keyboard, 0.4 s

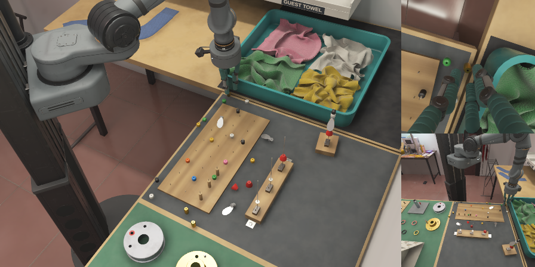R 9 1061 1140, 4 100 7, -49 -4 87, 23. Base. Camera 1908, -7 75 66, 100 9 0

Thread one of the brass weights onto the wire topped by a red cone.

> a3 f10 w2
